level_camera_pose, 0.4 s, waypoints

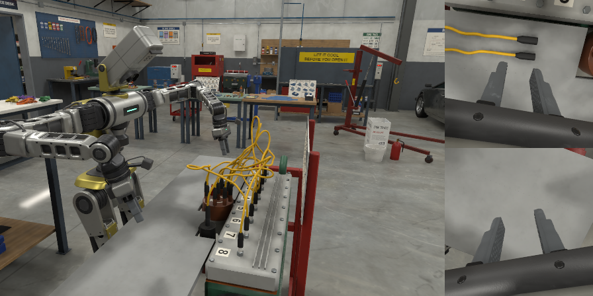R -229 433 800, 32 94 11, 32 0 -95, 40. L 25 447 1446, 22 97 -8, -36 0 -93, 31. Base. Camera 610, 0 28 96, 100 -2 0
R443608450532594511532500405040 L506612611522597492464500407031 B500500500

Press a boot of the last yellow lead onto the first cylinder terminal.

L508615610502600500503500400037
